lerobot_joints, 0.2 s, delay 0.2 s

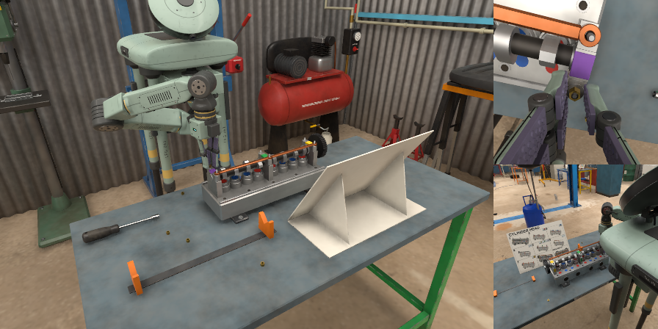R joints 89 104 -56 129 -57 106 -144, 508 -108 176, 0 -1 -100, 22 -98 1, 15. Torso joints 602. Base. Camera 1372 -467 652, -77 44 -47, 51 86 -3
{"j1.pos": 89.2, "j2.pos": 104.2, "j3.pos": -56.2, "j4.pos": 128.8, "j5.pos": -57.0, "j6.pos": 105.7, "j7.pos": -144.1, "grip.pos": 12, "t1.pos": 601.8, "forward.pos": 0.0, "left.pos": 0.0, "turn_left.pos": 0.0}

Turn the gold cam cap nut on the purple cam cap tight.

{"j1.pos": 89.2, "j2.pos": 104.2, "j3.pos": -56.3, "j4.pos": 128.8, "j5.pos": -57.0, "j6.pos": 105.7, "j7.pos": -144.0, "grip.pos": 0, "t1.pos": 601.8, "forward.pos": 0.0, "left.pos": 0.0, "turn_left.pos": 0.0}
